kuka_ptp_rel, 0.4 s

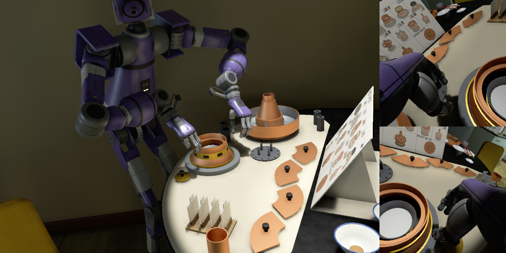R joints 77 40 -100 135 10 -89 112, 352 -46 112, 3 20 -98, 99 -14 0, 38, tips 15 20 124, 24 73 125, 7 73 125, -10 40 66. L joints 85 64 -101 125 22 -48 84, 413 157 102, -3 -18 -98, -99 14 0, 37, tips 16 -20 124, 23 -73 125, 7 -73 125, -10 -40 66. Torso joints 472. Base. Camera 1248 -812 712, -70 60 -40, 69 71 -14

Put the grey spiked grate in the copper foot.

R: PTP_REL {A1 6.50, A2 4.20, A3 -3.60, A4 -3.10, A5 4.59, A6 14.93, A7 -14.66}
R: GRIP(37.9)
L: PTP_REL {A1 7.62, A2 -3.93, A3 -5.48, A4 -15.19, A5 13.30, A6 12.52, A7 -23.82}
L: GRIP(37.0)
